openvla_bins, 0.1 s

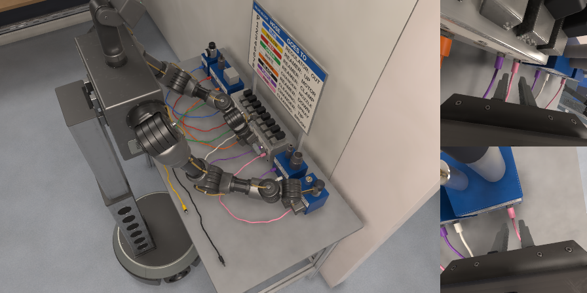R 308 245 1484, 24 41 88, 41 78 -47, 23. L 167 20 1647, 52 68 52, 45 31 -84, 23. Base. Camera 1437, 0 -58 -82

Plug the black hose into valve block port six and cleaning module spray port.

114 134 122 125 136 139 52 112 127 126 129 115 119 52 128 128 128
